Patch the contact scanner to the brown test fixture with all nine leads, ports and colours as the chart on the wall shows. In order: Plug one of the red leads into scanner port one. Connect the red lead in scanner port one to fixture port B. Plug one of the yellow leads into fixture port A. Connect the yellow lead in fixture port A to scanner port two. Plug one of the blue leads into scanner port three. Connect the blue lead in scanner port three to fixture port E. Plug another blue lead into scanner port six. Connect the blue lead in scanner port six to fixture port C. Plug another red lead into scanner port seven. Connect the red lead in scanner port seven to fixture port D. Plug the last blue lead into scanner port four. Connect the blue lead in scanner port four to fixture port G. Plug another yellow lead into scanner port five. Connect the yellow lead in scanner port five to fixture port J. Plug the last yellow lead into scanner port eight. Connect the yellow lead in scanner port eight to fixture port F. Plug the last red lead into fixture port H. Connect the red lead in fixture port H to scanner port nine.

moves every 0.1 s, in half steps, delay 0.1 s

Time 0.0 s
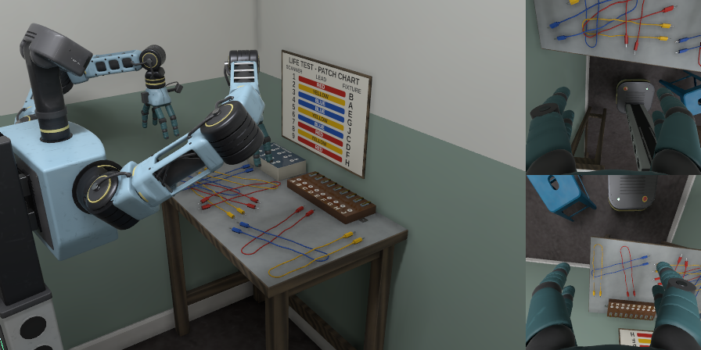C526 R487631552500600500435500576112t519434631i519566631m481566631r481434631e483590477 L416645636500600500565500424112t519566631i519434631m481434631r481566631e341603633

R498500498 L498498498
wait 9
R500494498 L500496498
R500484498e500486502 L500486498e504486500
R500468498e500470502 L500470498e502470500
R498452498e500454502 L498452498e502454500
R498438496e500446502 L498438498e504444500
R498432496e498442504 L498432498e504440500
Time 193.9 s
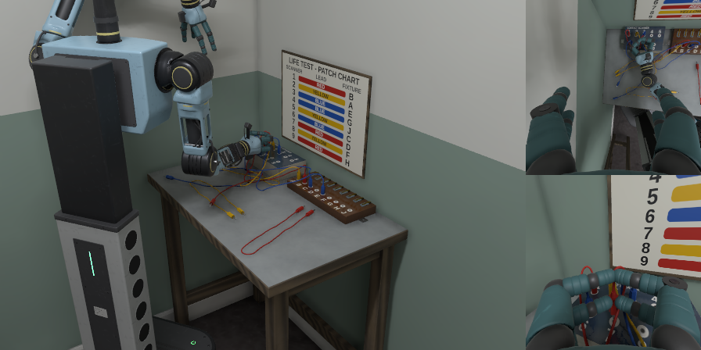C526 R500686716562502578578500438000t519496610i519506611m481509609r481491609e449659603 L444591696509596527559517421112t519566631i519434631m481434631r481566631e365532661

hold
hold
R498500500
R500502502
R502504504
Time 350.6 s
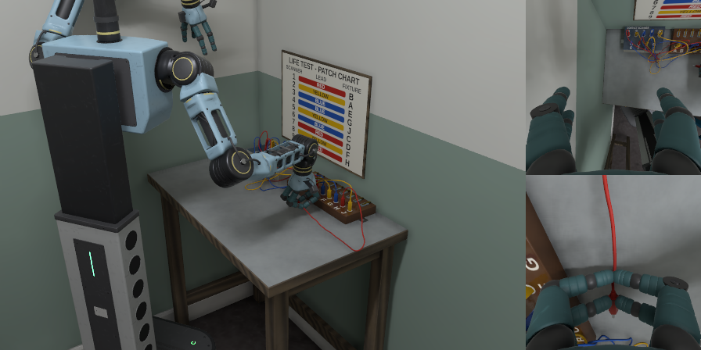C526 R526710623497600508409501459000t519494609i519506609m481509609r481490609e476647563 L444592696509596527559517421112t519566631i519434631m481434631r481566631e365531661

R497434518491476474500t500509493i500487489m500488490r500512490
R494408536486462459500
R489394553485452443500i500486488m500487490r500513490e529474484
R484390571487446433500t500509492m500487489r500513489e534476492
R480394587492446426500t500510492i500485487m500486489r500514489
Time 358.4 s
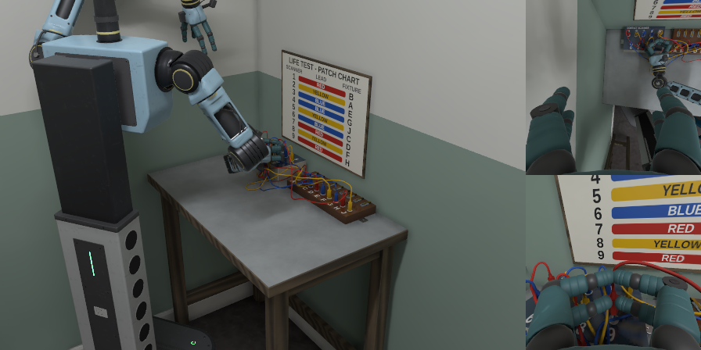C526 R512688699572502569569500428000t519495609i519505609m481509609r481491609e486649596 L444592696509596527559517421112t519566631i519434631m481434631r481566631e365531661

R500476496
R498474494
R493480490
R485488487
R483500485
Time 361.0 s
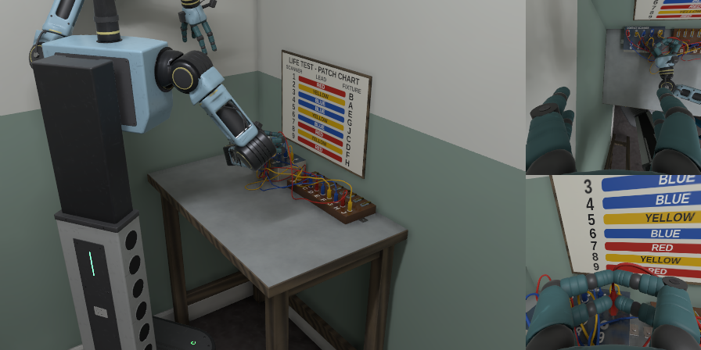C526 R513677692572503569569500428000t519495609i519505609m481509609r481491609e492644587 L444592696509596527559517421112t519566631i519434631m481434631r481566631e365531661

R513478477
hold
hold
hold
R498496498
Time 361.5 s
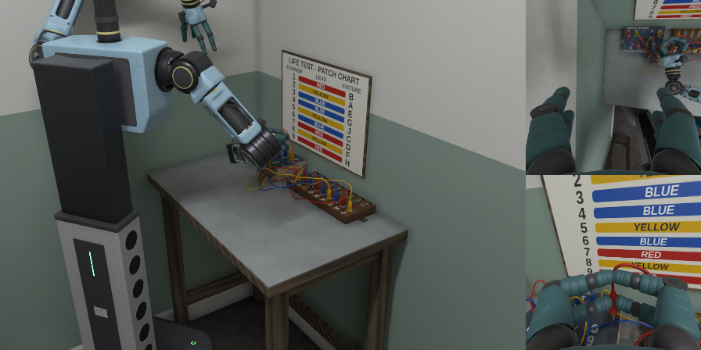C526 R515674688572503569569500428000t519495609i519505609m481509609r481491609e495641583 L444592696509596527559517421112t519566631i519434631m481434631r481566631e365531661

hold
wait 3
R503506514
R507514528
R508528544
R506540548
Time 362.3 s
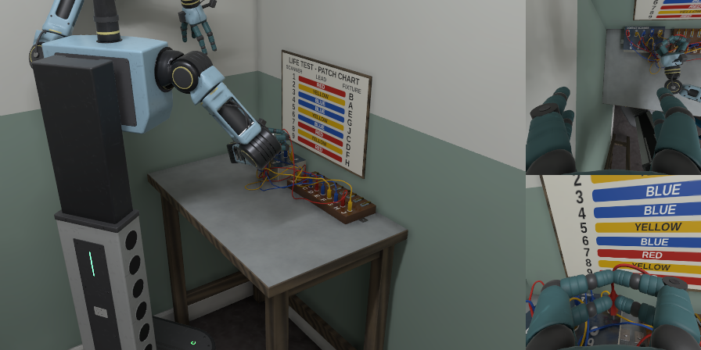C526 R516674690573502569569500427000t519495609i519505609m481509609r481491609e494642585 L444591696509596527559517421112t519566631i519434631m481434631r481566631e365531661

R502550542
R500552530
R497550518
R496542508
R494528502
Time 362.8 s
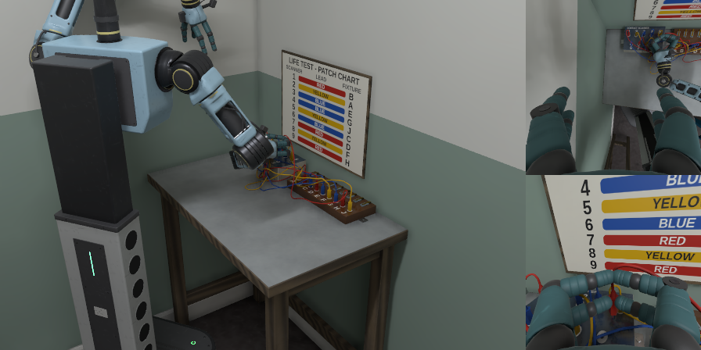C526 R517684698573502569569500427000t519495609i519505609m481509609r481491609e489647593 L444592696509596527559517421112t519566631i519434631m481434631r481566631e365531661

R492518496498500500500
R487508489
R483502481
R476500469
R470498461
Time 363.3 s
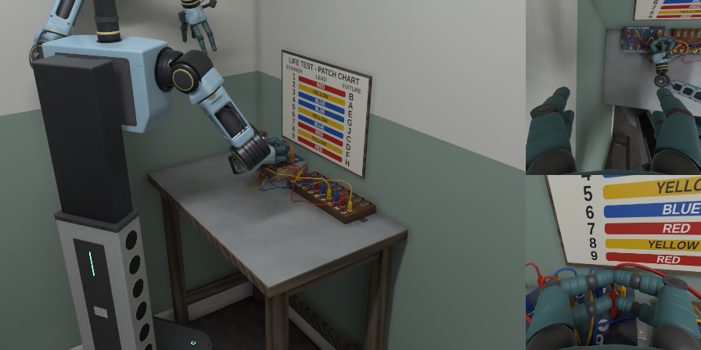C526 R516688697573503569569500427000t519495609i519505609m481509609r481491609e487648594 L444592696509596527559517421112t519566631i519434631m481434631r481566631e365531661

R466498456
R466498454
R466500454
R470500457
R474508463
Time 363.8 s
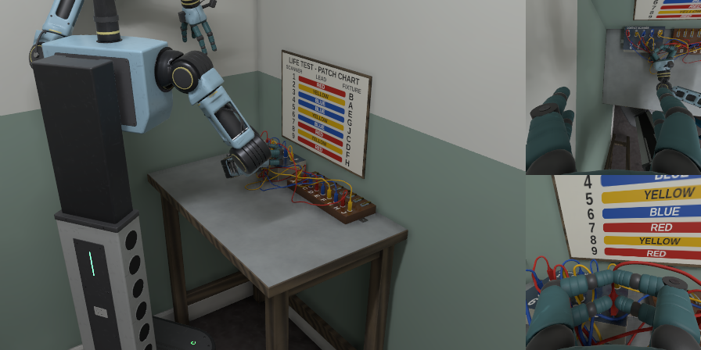C526 R510688689572503569569500428000t519495609i519505609m481509609r481491609e488647588 L444592696509596527559517421112t519566631i519434631m481434631r481566631e365531661

R480518469
R489526475
R499530478
R509526480
R519518479
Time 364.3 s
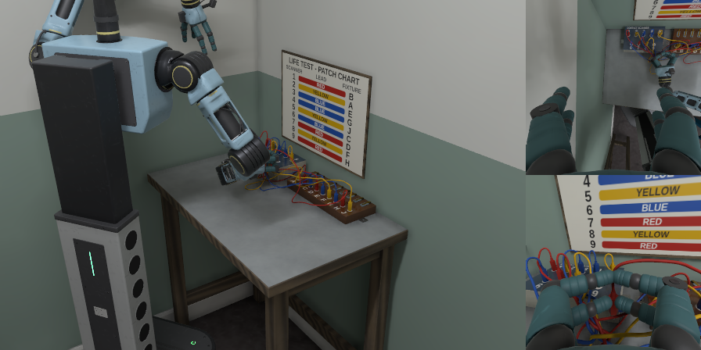C526 R507692683572503569569500427000t519495609i519505609m481509609r481491609e487648584 L444592696509596527559517421112t519566631i519434631m481434631r481566631e365531661

R527508485
R534502494
R538500508
R539498518
R535496522
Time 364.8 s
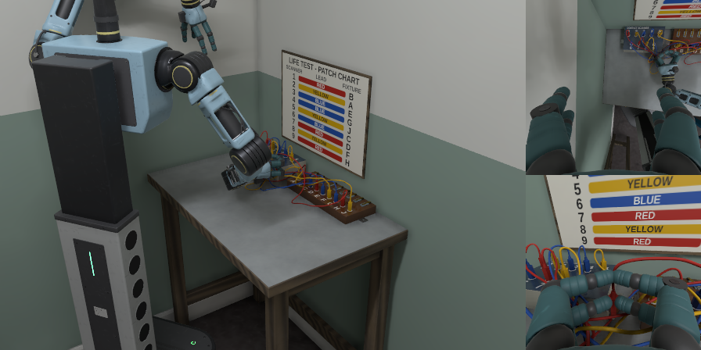C526 R512694681573502569569500427000t519495609i519505609m481509609r481491609e488647584 L444591696509596527559517421112t519566631i519434631m481434631r481566631e365531661

R531490522
R523480519
R515468513
R507456510
R498446508
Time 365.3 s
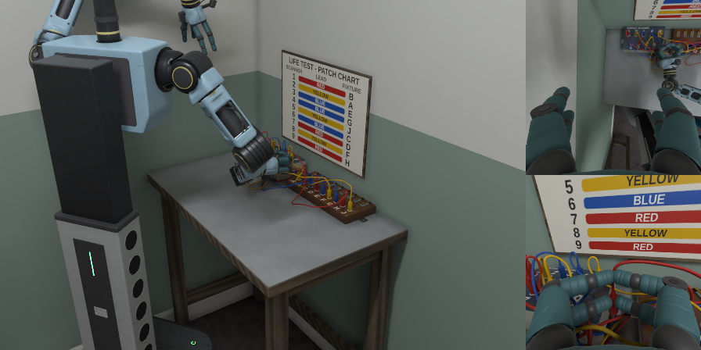C526 R519692685573503569569500427000t519495609i519505609m481509609r481491609e490646586 L444592696509596527559517421112t519566631i519434631m481434631r481566631e365531661

R492440506
R486440509
R484446509
R483456511
R486470507
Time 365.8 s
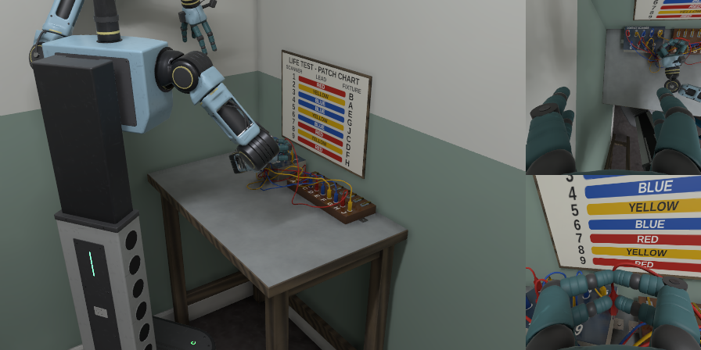C526 R518682687573503569569500427000t519495609i519505609m481509609r481491609e493643584 L444592696509596527559517421112t519566631i519434631m481434631r481566631e365531661

hold
R496492500
hold
hold
hold
R496508506
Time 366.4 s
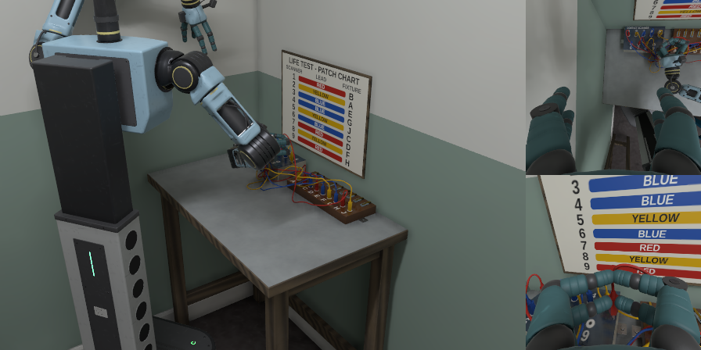C526 R516678688573503569569500427000t519495609i519505609m481509609r481491609e494642584 L444592696509596527559517421112t519566631i519434631m481434631r481566631e365531661

R495518514
R493532522
R491538526
R491540528
R489536529
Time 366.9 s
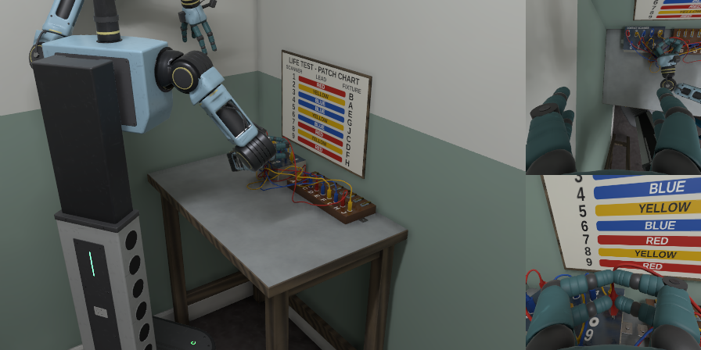C526 R516683691573502569569500427000t519495609i519505609m481509609r481491609e491645587 L444592696509596527559517421112t519566631i519434631m481434631r481566631e365531661

R487526527
R485516523
R483508523
R483502521
R485500519
